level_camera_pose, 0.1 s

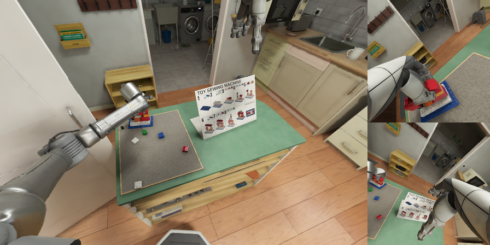R 168 146 441, 0 100 0, -11 0 99, 104, tips 9 -10 133, 25 112 135, 6 113 135, -11 113 131. L -244 610 665, 1 100 1, 14 0 -99, 30, tips 15 -26 134, 25 -72 135, 7 -72 134, -11 -47 60. Base. Camera 735, 0 74 67, 100 0 0
R542536360500600500489500599104t500500500i500500500m500500500r500500500 L439653416501600501514500401030t500500500i500500500m500500500r500500500 B500500500

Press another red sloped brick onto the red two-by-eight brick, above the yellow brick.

L439651416501600501514500401036t499504500i500494500m500494500r500501502
